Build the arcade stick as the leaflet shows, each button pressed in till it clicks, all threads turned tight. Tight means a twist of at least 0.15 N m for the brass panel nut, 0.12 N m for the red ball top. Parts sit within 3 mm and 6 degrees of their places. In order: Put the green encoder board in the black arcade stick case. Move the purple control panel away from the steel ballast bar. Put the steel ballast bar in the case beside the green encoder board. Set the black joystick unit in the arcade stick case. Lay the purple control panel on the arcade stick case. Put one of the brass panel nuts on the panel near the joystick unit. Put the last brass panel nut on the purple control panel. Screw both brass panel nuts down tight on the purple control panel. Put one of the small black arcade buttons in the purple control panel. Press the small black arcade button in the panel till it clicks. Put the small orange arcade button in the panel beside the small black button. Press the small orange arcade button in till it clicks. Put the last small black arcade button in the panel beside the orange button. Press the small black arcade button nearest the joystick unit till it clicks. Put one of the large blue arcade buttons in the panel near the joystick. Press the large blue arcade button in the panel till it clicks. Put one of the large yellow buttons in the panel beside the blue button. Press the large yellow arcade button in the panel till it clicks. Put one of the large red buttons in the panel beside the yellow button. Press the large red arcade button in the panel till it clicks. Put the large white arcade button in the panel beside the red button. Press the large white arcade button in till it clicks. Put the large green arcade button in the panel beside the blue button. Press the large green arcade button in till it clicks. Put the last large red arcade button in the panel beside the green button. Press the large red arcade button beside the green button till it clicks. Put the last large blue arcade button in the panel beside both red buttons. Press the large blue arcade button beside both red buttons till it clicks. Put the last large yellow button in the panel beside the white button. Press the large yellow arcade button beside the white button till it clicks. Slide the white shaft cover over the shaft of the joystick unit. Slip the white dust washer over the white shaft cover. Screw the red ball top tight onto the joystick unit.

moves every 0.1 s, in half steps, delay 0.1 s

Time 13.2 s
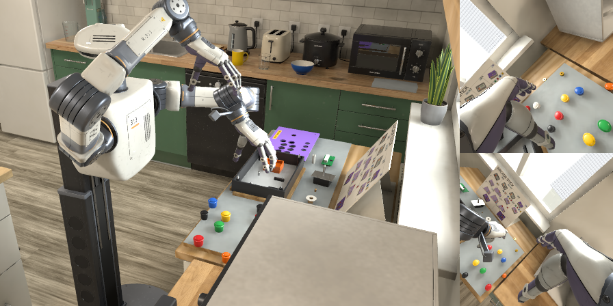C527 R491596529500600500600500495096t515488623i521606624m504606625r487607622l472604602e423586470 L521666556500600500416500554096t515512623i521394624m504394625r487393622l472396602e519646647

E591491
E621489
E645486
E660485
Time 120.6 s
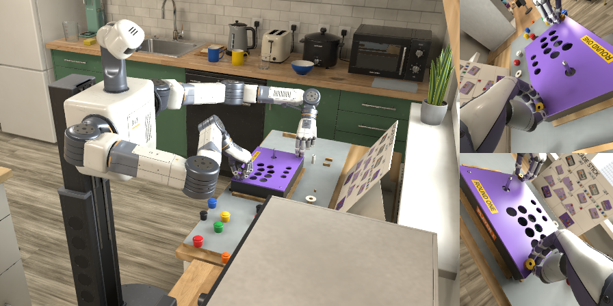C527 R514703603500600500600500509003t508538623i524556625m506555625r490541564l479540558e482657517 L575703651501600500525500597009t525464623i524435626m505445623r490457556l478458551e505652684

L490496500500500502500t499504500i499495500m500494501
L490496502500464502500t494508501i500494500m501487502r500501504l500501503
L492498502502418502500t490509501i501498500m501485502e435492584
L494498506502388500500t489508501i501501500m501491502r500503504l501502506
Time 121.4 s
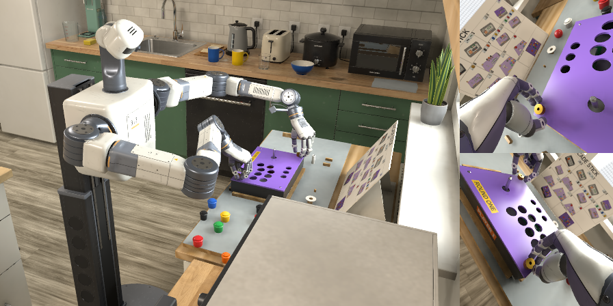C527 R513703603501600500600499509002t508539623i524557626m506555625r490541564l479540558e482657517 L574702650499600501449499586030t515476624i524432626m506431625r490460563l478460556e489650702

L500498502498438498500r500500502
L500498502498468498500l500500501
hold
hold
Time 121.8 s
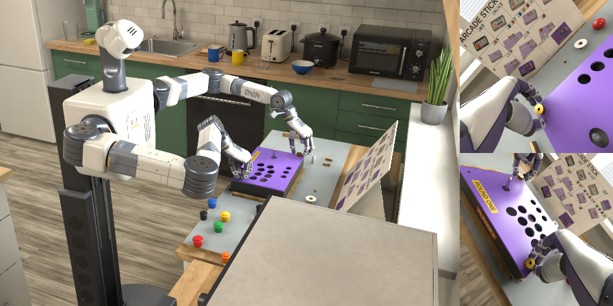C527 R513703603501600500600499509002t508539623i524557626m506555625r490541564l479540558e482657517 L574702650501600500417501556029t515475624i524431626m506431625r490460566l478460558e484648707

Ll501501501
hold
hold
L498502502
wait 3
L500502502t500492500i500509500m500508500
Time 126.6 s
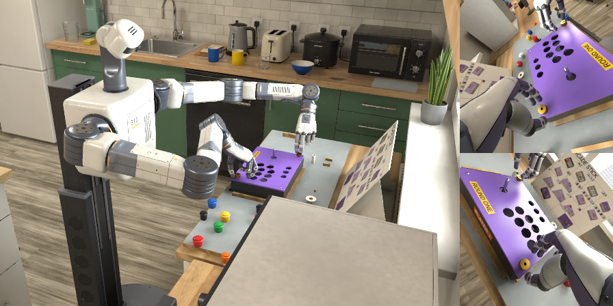C527 R515701600500600500599500511039t515519625i524574625m506574625r491541566l479539560e482656514 L575697652500600500522500598030t516476624i524431625m506431625r490459562l479461556e504650685

R553500410500490500500e477488419 L511458548500458500500r500500502l500500502
R555506408500490500500 L513472548500458500500r500500501l500500502
R557510410500492500500 L513482546500458500500
R552516418500492500500 L513484548500458500500
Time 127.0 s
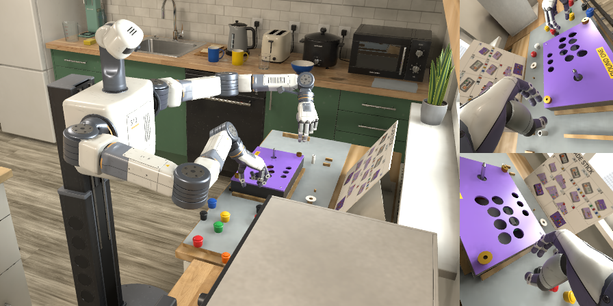C527 R525701583500600500598500518039t515520625i524574625m506574625r491541566l479539560e478654500 L577689661500600500495500600030t516476624i524431625m506431625r490460566l478461558e500646692

R540528435500494500500 L511484548500458500500
R525538455500494500500 L512484550500458500500
R511542480 L511486548500458500500
R504534496 L513486548500458500500
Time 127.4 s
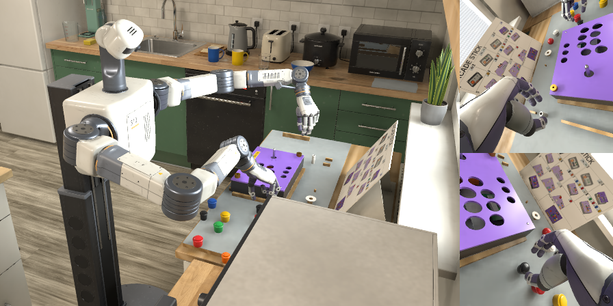C527 R532706571500600500598500522039t515520625i524574625m506574625r491541566l479539560e473656490 L579686670500600500467500594030t516476624i524431625m506431625r490460566l478461559e495645697

R500520502 L513486548500458500500
R500508502 L513484548500458498500
L511484548500458498500
L511484548500458500500
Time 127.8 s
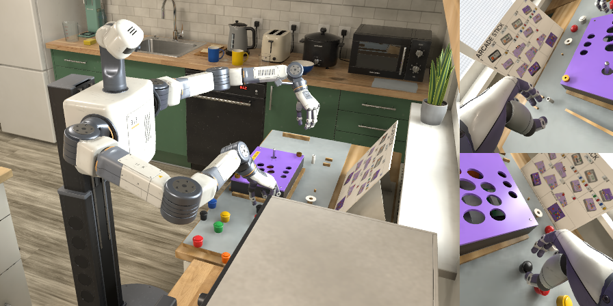C527 R532710571500600500598500522039t515520625i524574625m506574625r491541566l479539560e472659490 L582683679500600500442500581030t516476624i524431625m506431625r490460566l478461559e491644702

L513484548502458500500
L513486546502460500500
L511488544500464500500
L509490536500470500500
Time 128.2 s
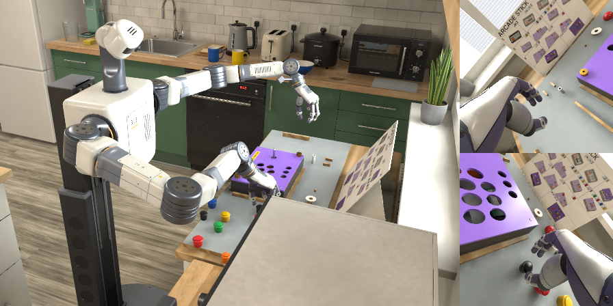C527 R532710571500600500598500522039t515520625i524574625m506574625r491541566l479539560e472659490 L584680688500600500422500563030t516476624i524431625m506431625r490460566l478461559e487643705

L505494520500482500500
L502498506
hold
hold
hold
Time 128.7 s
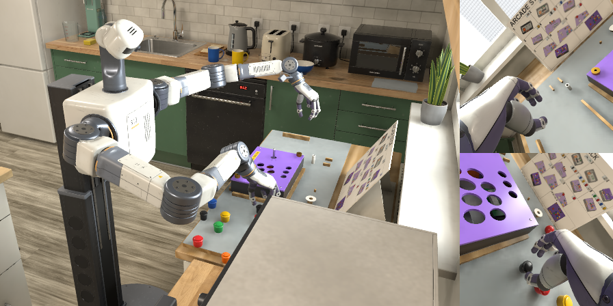C527 R532710571500600500598500522039t515520625i524574625m506574625r491541566l479539560e472659490 L585679692500600500416500554030t516476624i524431625m506431625r490460566l478461559e486643705

hold
R498498500
R496498502
R494496504 L500502498
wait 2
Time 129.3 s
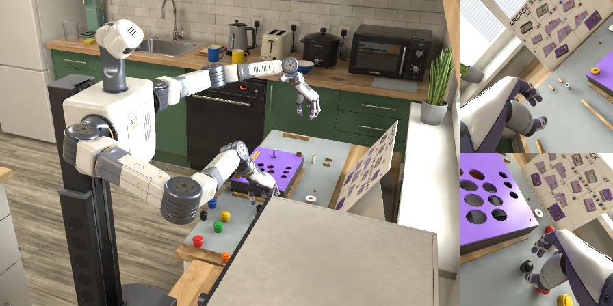C527 R531710572500600500598500522039t515520625i524574625m506574625r491541566l479539560e472659490 L585679692500600500416500554030t516476624i524431625m506431625r490460566l478461559e486643705

hold
R498514496
R496526494e496508496
R496536494e496512498
R498532498
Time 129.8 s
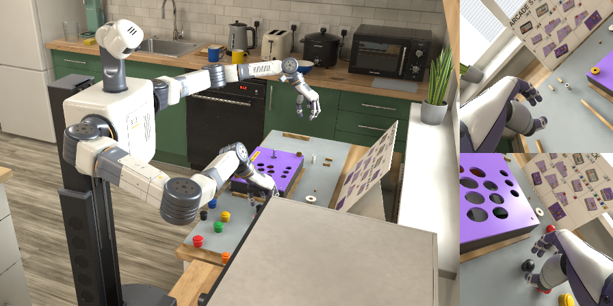C527 R531712571500600500598500522039t515520625i524574625m506574625r491541566l479539560e472660490 L585679692500600500416500554030t516476624i524431625m506431625r490460566l478461559e486643705

R500522500
hold
hold
hold
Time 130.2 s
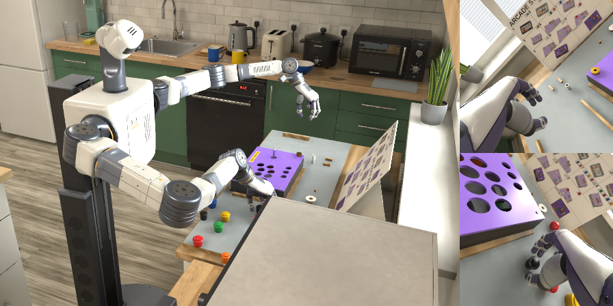C527 R531716571500600500598500522039t515520625i524574625m506574625r491541566l479539560e471661490 L585679692500600500416500554030t516476624i524431625m506431625r490460566l478461559e486643705

R500502500t500513500i500488500m500488500
hold
Rt500513500i500488500m500487500
Rt500505499i499497499m500497499
Rt501512496i499495498m500496497r500500498l500500498
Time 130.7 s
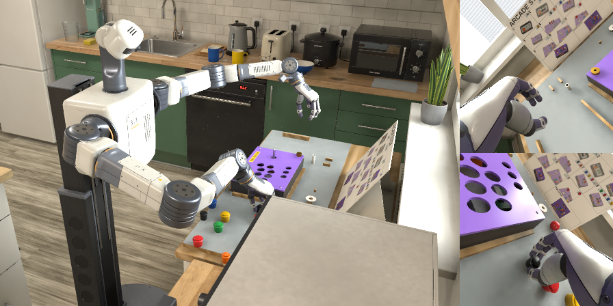C527 R531717571500600500598500522018t515530625i524563626m506563626r491541566l479539560e471662490 L585679692500600500416500554030t516476624i524431625m506431625r490460566l478461559e486643705

Rt502519493i498492497m500494496r500500497l501500497
Rt502519493i499491497m500492496
R500498500t502519494i498489497m500490497r499500497l501501497
R500480500t502518494r499500497
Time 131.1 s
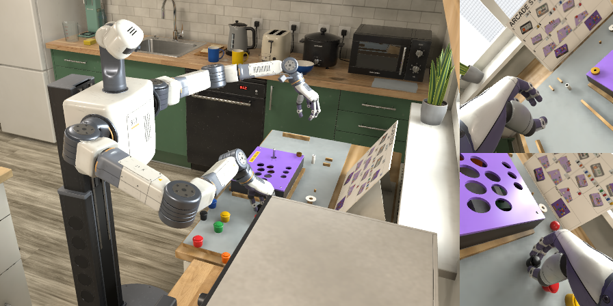C527 R531717571500600500598500522016t515532624i524563625m506563625r491540563l479539557e471662490 L585679692500600500416500554030t516476624i524431625m506431625r490460566l478461559e486643705

R500458500l500500498
R506428508500498500500m499491496r500500497l500500498
R513412520500494500500e518448513
R527420547500484500500r500501497l500501498
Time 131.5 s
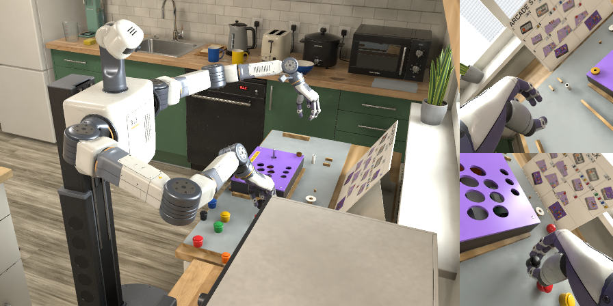C527 R531710571500600500598500522015t515532624i523563626m506562625r490540560l479540554e472658490 L585679692500600500416500554030t516476624i524431625m506431625r490460566l478461559e486643705

R542444571500476500500
R555470590500470502500
R561484598500468500500r500501498l500501498
R561494598500468500500
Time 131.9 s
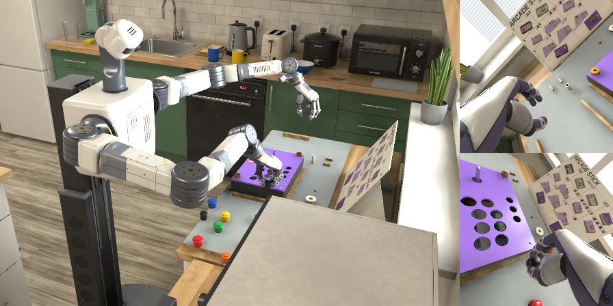C527 R538697583500600500594500535015t515532624i523563626m506562625r490541558l478541552e478651500 L585679692500600500416500554030t516476624i524431625m506431625r490460566l478461559e486643705

R559496596500468498500e525492601
R553498588500470498500r500502499
R546500577500474498500
R532510551502484500500 L500500500
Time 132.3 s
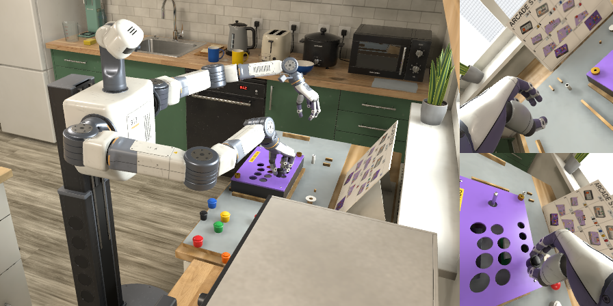C527 R550696602500600499584501555015t515532624i523563626m506562625r490542556l478542551e483650519 L585679692500600500416500554030t516476624i524431625m506431625r490460566l478461559e486642706

R519514525502492500500
R506514506
R502504500500498498500
R500502500500500498500
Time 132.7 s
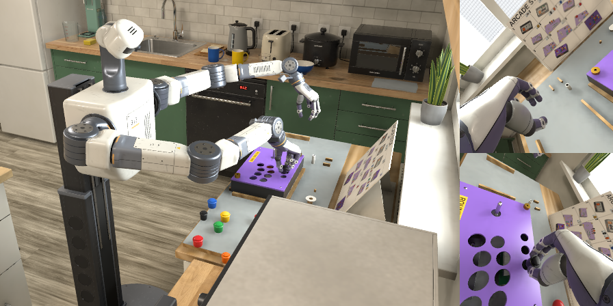C527 R554698609499600500579501561015t515532624i523563626m506562625r490543555l478542551e484651529 L585680692500600500416500554030t516476624i524431625m506431625r490460566l478461559e486642705

R500500500
hold
hold
R498508500504500498500
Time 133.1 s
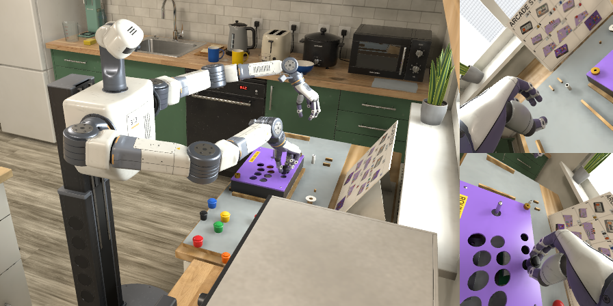C527 R554698609500600500579500561015t515532624i523563626m506562625r490543555l478542551e484652528 L585679692500600500416500554030t516476624i524431625m506431625r490460566l478461559e486642705

R496518498508500496500
R496526498508500496500
R498526498
R498516502
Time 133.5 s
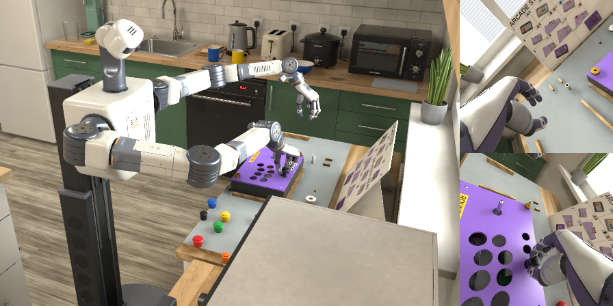C527 R554701608502600503579496561015t515532624i523563626m506562625r490543555l478542551e484654526 L585679692500600500416500554030t516476624i524431625m506431625r490460566l478461559e486642705

hold
hold
hold
Rt501514496i499492497m500494497
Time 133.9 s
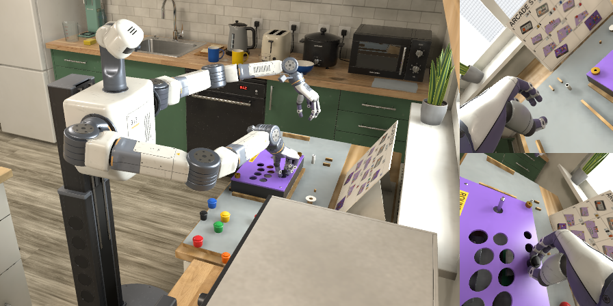C527 R554703609502600504579496561015t515532624i523563626m506562625r490543555l478542551e483656526 L585679692500600500416500554030t516476624i524431625m506431625r490460566l478461559e486642705

R500502500t500505499i500497499m500498499
Rt500499500i500501500m500501500
Rt500497500i500503500m500503500
Rt500495500i499505500m500505500
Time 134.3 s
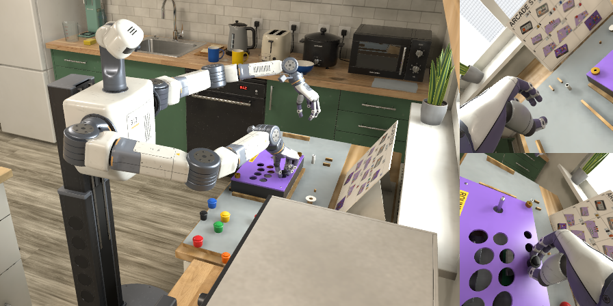C527 R554703609502600504579496561017t514531624i524564626m506564625r490543555l478542551e483656526 L585679692500600500416500554030t516476624i524431625m506431625r490460566l478461559e486642705

R500498500t501491500i500508500m500508500r500498504l500499504
R500484500502500498500t501490500i500506500m500506500l500499503
R502468502502500496500i500503500r500498507l501498506
R512464508504500492500t500498500r500499504l500500503
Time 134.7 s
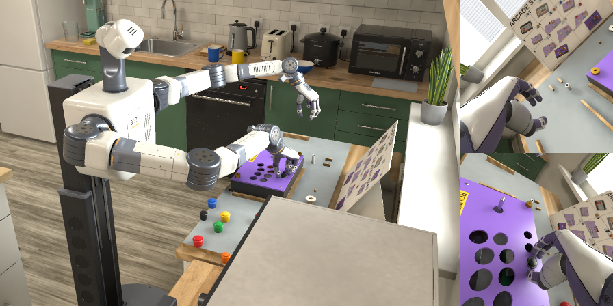C527 R554702609503600504579495561033t515523624i524571626m506571625r490542559l478541553e483655526 L585679692500600500416500554030t516476624i524431625m506431625r490460566l478461559e486642705

R522474515506500488500t500501500l500500503
R527496519506500488500t500502500r500500502l500500502
R525516517504500492500
R514532512502500496500r500500502e498512516
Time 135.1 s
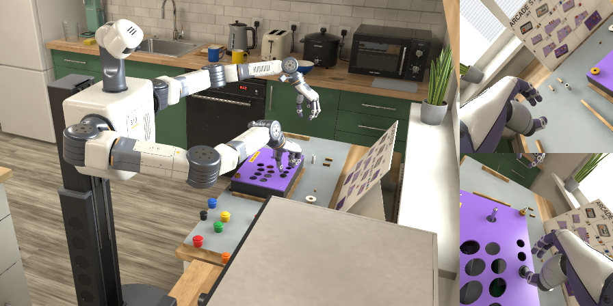C527 R556697611508599507579489561036t515521624i523572626m506572625r490541562l478540557e484654527 L585679692500600500416500554030t516476624i524431625m506431625r490460566l478461559e486642705

R506540504r500500502l501500501
R502540502
R502550500
R506550502t501499501l500499501
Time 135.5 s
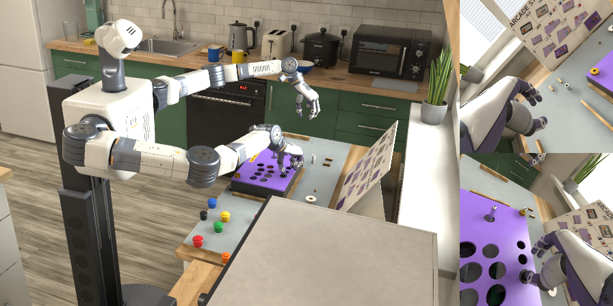C527 R559701613511599508578486561034t514523623i523572626m506572625r490541565l479540559e483656529 L584678691500600500416500554030t516476624i524431625m506431625r490460566l478461559e486642705

Rt502498502
hold
Rt503497503
Rt504497503
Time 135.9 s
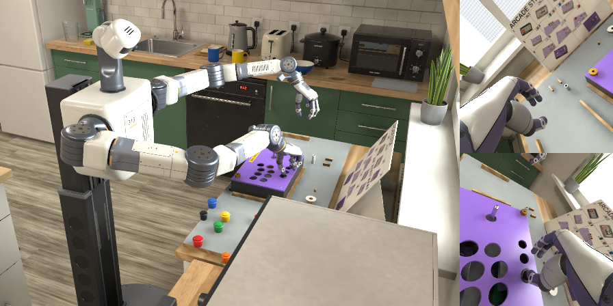C527 R558701613511599508578487561032t513524623i523572626m506572625r490541566l479539560e483656530 L584678691501600500416500554030t516476624i524431625m506431625r490460566l478461559e486642705

R506538494t504496503 L506510492t499504500i500495500m500495500
R502522484t505496503 L497514470
R489504460502506500500t505494502 L482520443
R468488429500508500500t504491502e491490402 L467520415t500502500e467494525
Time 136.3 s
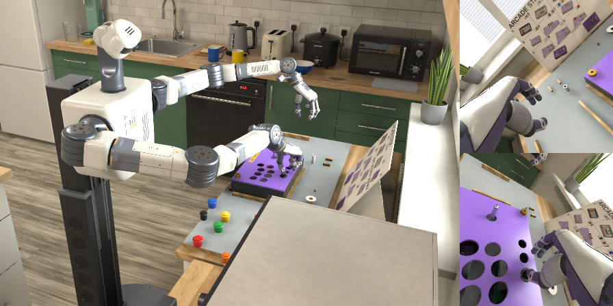C527 R558701612510599508578487561030t515527624i523572626m506572625r490541566l479539560e483656529 L583679689500600500416500554036t515478624i524427625m506428625r490460566l478461559e485643706

R449472402500512500500t501488502 L453516395
R439458392500510500500t498498499 L447512386
R437460392500512500500t497502499 L444516384
R441464394500510502500t497503498 L449522388
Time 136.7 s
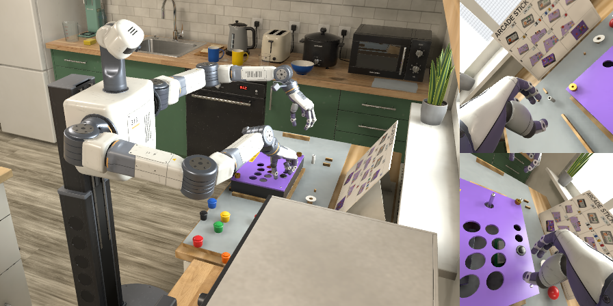C527 R550697596510599507582488556038t518519626i523572626m506572625r490541566l479539560e481654509 L576683671500600500416500554039t515480624i524426625m506426625r490460566l478461559e479642710

R443466396498510504500e457478395 L451524389
R443466394498510504500e451474399 L450522387
R439464392498512502500e445472404 L446520384
R437464392498512504500 L446518384
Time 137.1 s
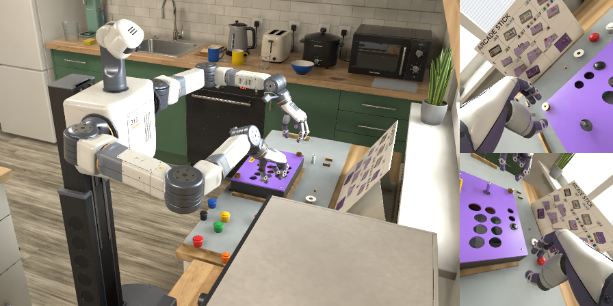C527 R539690576510599505586489550035t515522624i523572626m506572625r490541566l479539560e473650488 L566687650500600500416500554039t515480624i524426625m506426625r490460566l478461559e479643711

R439464394498512504500 L448520386
R441464394498510504500 L449520388e539502473
R441466394498510504500 L449520388
R441464394498510504500 L449518388
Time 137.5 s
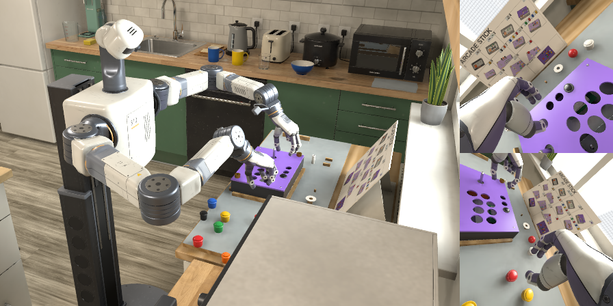C527 R527684556509600504590490543035t515522624i523572626m506572625r490541566l479539560e460647471 L555691627500600500416500554039t515480624i524426625m506426625r490460566l478461559e485645706

R441466394498512504500 L449522388
R441464392498512502500 L448522386
R443466394498510502500e396476441 L449520388
R441466394498510504500 L448520386
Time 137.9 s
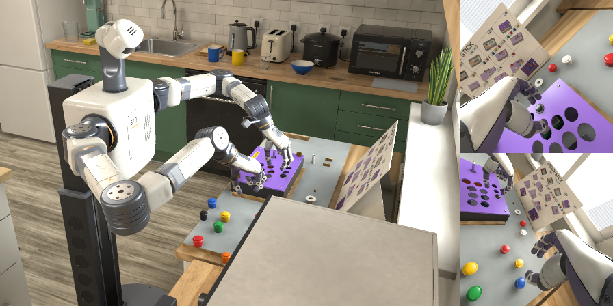C527 R515677535507600503593492536035t515522624i523572626m506572625r490541566l479539560e442644457 L545695605500600500416500554039t515480624i524426625m506426625r490460566l478461559e495647697

R441466396500510504500 L449520388e561518414
R441466396500512504500 L448520386e561514400
R443464394500512502500 L448520386
R443466394498510504500 L448520386
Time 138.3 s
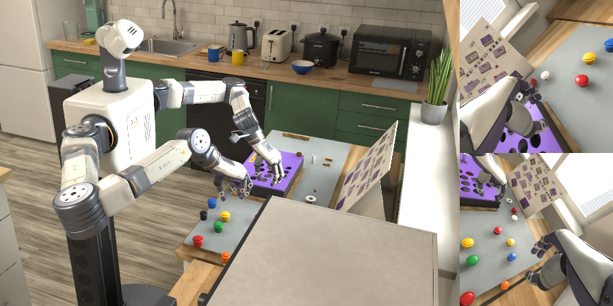C527 R504670515506600502595494530035t515522624i523572626m506572625r490541566l479539560e420640448 L535698583500600500416500554039t515480624i524426625m506426625r490460566l478461559e507651680

R441466394498510504500 L447522388
R441466396498510504500 L448520386
R441466394500512502500 L448520386e524520373
R443466396500512502500 L449520388e516512375
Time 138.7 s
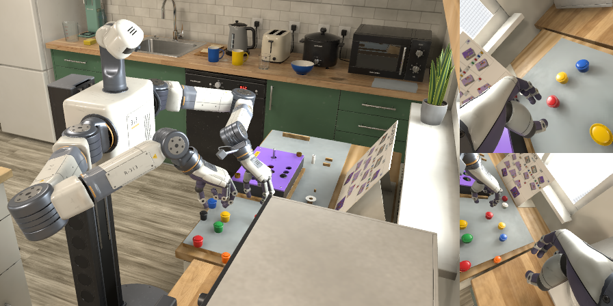C527 R492663494504600501597496523035t515522624i523572626m506572625r490541566l479539560e399639446 L525702561500600500416500554039t515480624i524426625m506426625r490460566l478461559e515656658

R441466394500512504500 L447520388
R441466396498510504500 L449520388
R441466394498510504500 L448520386
R443466394498510502500 L448520386e478514375
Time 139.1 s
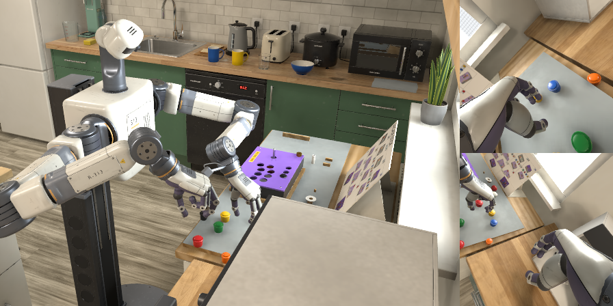C527 R481657474502600501599497515035t515522624i523572626m506572625r490541566l479539560e382639448 L515706539500600500416500554039t515480624i524426625m506426625r490460566l478461559e517659634

R443466396500512502500 L449520392e472510385
R443466398500512502500 L453520399e467510395
R449472412500510504500 L464522421e467514417
R462478431500506502500 L478522451
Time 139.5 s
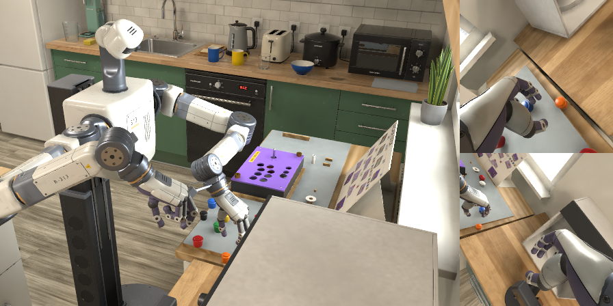C527 R469650453501600500600499508035t515522624i523572626m506572625r490541566l479539560e372639450 L505710518500600500416500554039t515480624i524426625m506426625r490460566l478461559e512662611

R477486457498504502500 L491518478
L498510494
hold
hold
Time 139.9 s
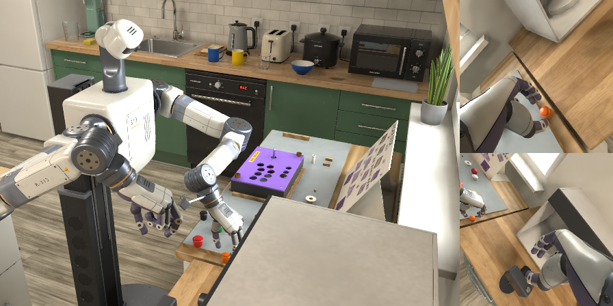C527 R463647443500600500600500505035t515522624i523572626m506572625r490541566l479539560e370639451 L502713511500600500416500554039t515480624i524426625m506426625r490460566l478461559e509664604

hold
L500514498
R500500500 L500526498
L500536498
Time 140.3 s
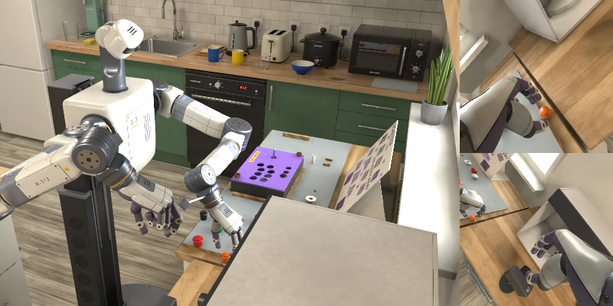C527 R464647444500600500600500505035t515522624i523572626m506572625r490541566l479539560e370639451 L502714511500600500416500554039t515480624i524426625m506426625r490460566l478461559e509664604

L502532500
L500522500
hold
hold
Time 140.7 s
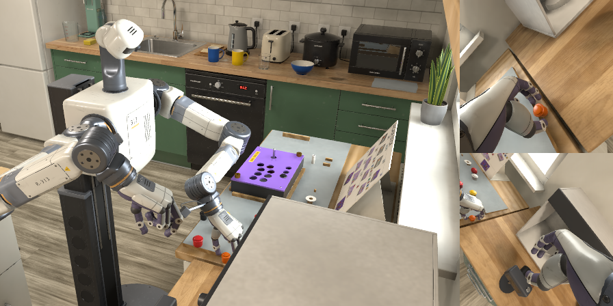C527 R464647444500600500600500505035t515522624i523572626m506572625r490541566l479539560e370639451 L502720511500600500416500554039t515480624i524426625m506426625r490460566l478461559e508667604

hold
L500500500t500487500i500512500m500512500
hold
L500502500t500487500i499513500m500512500
Lt500496499i499502499m500502499
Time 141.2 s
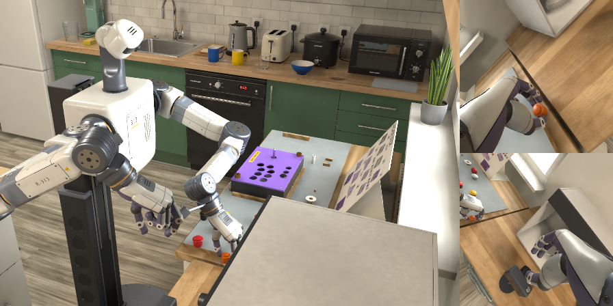C527 R464647444500600500600500505035t515522624i523572626m506572625r490541566l479539560e370639451 L502720511500600500416500554021t515471625i524435626m506435625r490460566l478461559e507668604

Lt501490497i499503499m500503498r500500498l501500499
Lt502482493i499506497m499506496r500500497l501500497
Lt502481493i499509497m499508496
L500496500t501482494i498511497m499510496r500500497l501500497
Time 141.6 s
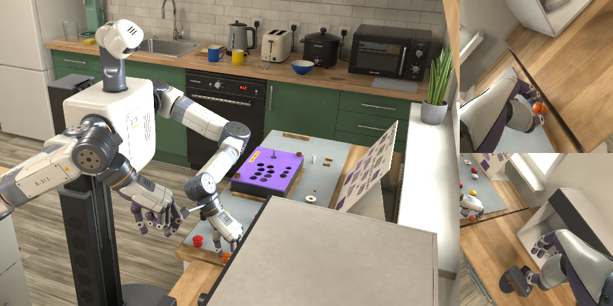C527 R464647444500600500600500505035t515522624i523572626m506572625r490541566l479539560e370639451 L502720511500600500416500554017t515468624i524436625m506436625r490460564l479461558e507668604

L502478502r500500497
L504456510l500499498e512472506
L517436529500502500500r500500497l500500498
R500500500 L528428555500506500500
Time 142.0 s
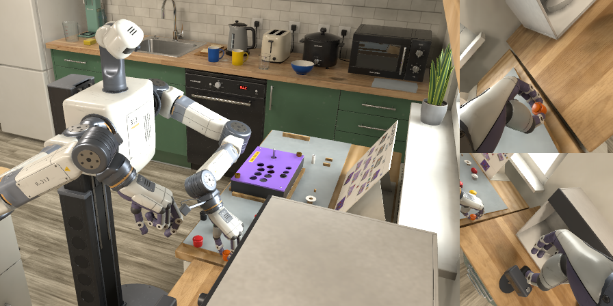C527 R464647444500600500600500504035t515522624i523572626m506572625r490541566l479539560e370639451 L502717512500600500416500554015t515468624i523437625m505438625r490460561l479461555e508666605

L543442581500508500500r500499497l500499498
L551462598500508500500e535476609
L555482606502508500500e528484619
L555484606502510500500t501482494r499499499l500499499e520482623
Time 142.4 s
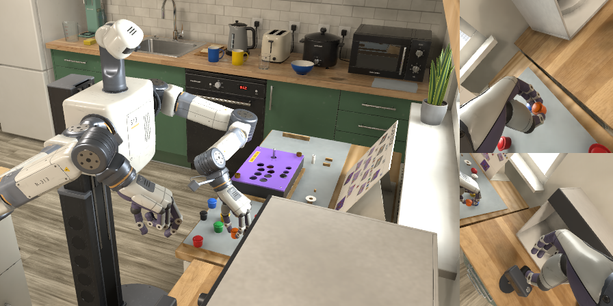C527 R464647444500600500600500505035t515522624i523572626m506572625r490541566l479539560e370639451 L509706525500600500418500558015t515468624i523437625m505438624r491459558l479459552e515660620

L553486606500510500500e510484626
L555484606500510500500e502480628
L555484606500510500500r500499499
L557484606500510502500
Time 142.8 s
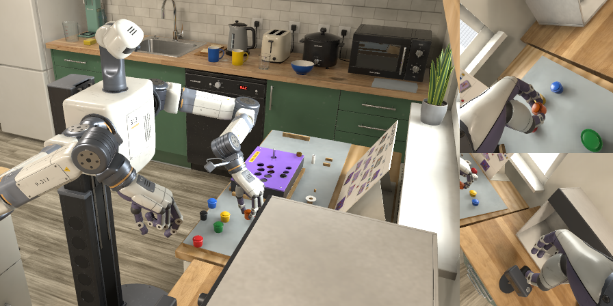C527 R464647443500600500600500505035t515522624i523572626m506572625r490541566l479539560e370639451 L520703546501600500422501563015t515468624i523437625m505438625r490458557l478459551e518656644

L555484606500510502500
L555484606502510500500
L553484604502510500500e463476605
L555486604500508500500e457474601
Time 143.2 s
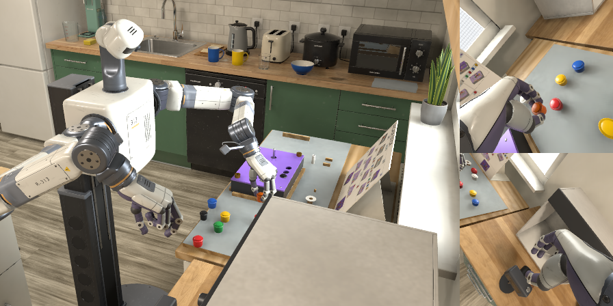C527 R464647444500600500600500505035t515522624i523572626m506572625r490541566l479539560e370639451 L530700564500600500426500567015t515468624i523437625m505438625r490458556l478458551e513653667

L555486604500508500500
L555486606500508500500
L555484604500510500500
L555484604500510500500t500483494m501508497r500499499
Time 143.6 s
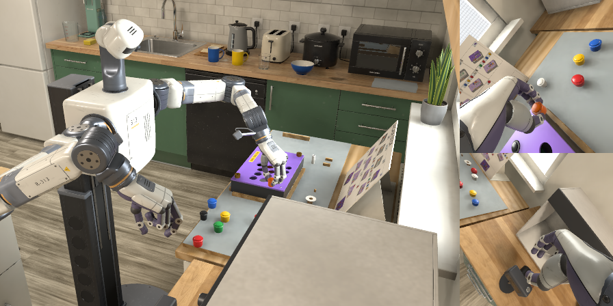C527 R464647444500600500600500504035t515522624i523572626m506572625r490541566l479539560e370639451 L541697587500600500431500572015t515468624i523437625m505438625r490458556l478458551e504649685

L555486606500510500500
L555488604500510500500
L549496591500508500500
L540508575502506500500
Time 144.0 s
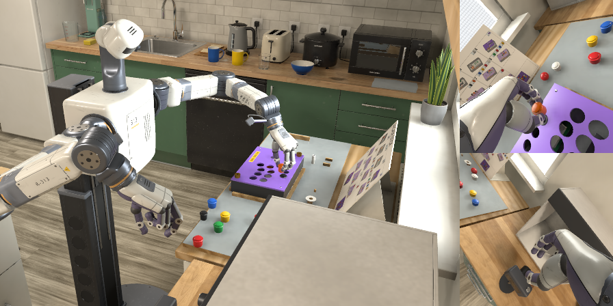C527 R464647444500600500600500505035t515522624i523572626m506572625r490541566l479539560e370639451 L551694605500600500435500576016t514468624i523437625m507437625r490457556l478458551e495647697

L523524545502504500500e486500512
Re502504500 L509532520e492500506
L500526504
hold
